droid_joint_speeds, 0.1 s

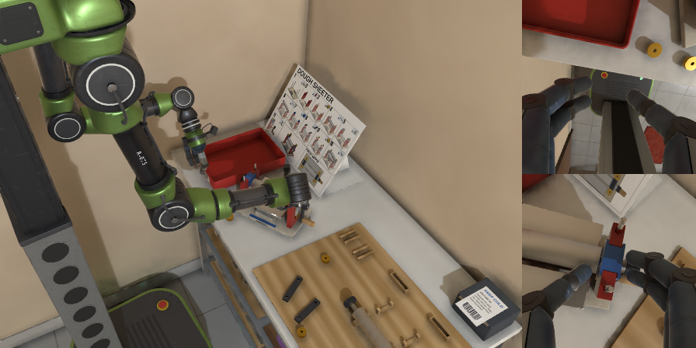R joints 10 4 78 43 -89 18, 558 -174 129, 58 28 -76, 63 -74 22, 37, tips 0 -28 145, 12 26 147, -12 26 146. L joints -6 -12 102 40 -86 94, 379 120 132, 0 0 -100, 1 -100 0, 37, tips 0 28 146, 12 -26 147, -12 -27 147. Torso joints 830. Base. Camera -94 -996 1223, 39 61 -69, 84 -55 0

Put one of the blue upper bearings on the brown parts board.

[0.00, 0.00, 0.00, 0.00, 0.00, 0.00, 0.71, 0.000, 0.000, 0.000, 0.000, 0.000, 0.000, 0.000, 0.000, 0.000, 0.00, 0.00, 0.00, 0.00, 0.00, 0.00, 0.70, 0.000, 0.000, 0.000, 0.000, 0.000, 0.000, 0.000, 0.000, 0.000, 0.000, 0.000, 0.000, 0.00]
